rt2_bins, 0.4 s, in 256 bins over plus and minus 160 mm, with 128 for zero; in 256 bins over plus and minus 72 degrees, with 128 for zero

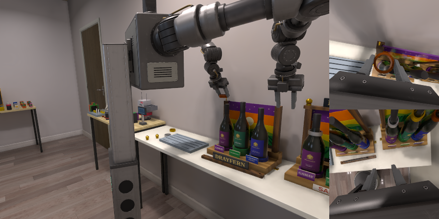R 513 -296 390, 30 17 -94, 49 -87 0, 41. L 551 191 376, 54 20 -82, 34 -94 0, 52. Base. Camera -172 -905 542, 28 94 -19, 95 -30 -4

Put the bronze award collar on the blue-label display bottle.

0 128 128 128 128 128 128 160 151 61 149 128 128 110 146 128 128 128
